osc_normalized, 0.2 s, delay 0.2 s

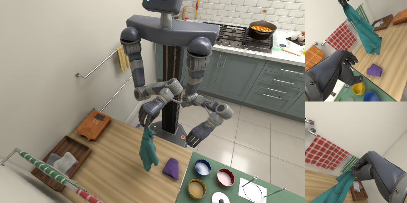R 497 93 1271, 56 -21 -80, 75 -28 60, 0, tips 15 39 125, 23 50 126, 4 48 125, -13 47 122, -28 49 109. L 373 312 1083, 21 -15 -97, -79 56 -26, 47, tips 15 -16 125, 21 -78 125, 4 -78 125, -13 -78 122, -28 -80 109. Base. Camera 829 331 1899, -58 -33 -75, -44 90 -6

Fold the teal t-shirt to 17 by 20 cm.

[0.000, -0.017, -0.061, 0.006, 0.023, -0.012, 1.00, 0.000, 0.000, 0.000, 0.000, 0.000, 0.000, 0.000, 0.000, 0.000, 0.000, 0.000, 0.000, 0.000, 0.000, 0.000, 0.000, 0.000, 0.000, 0.000, 0.000, 0.000, 0.02, 0.000, 0.000, 0.000, 0.000, 0.000, 0.000, 0.000, 0.000, 0.000, 0.000, 0.000, 0.000, 0.000, 0.000, 0.000, 0.000, 0.000, 0.000]
